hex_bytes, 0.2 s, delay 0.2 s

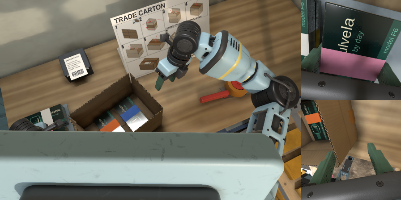R 47 722 330, -24 95 -21, 72 32 61, 60. L -398 909 149, 0 100 1, 37 1 -93, 82. Base. Camera 967, -1 94 34, 100 1 0

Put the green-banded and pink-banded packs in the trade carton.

80080080080080080074E84689858F8418175AA66B800800800
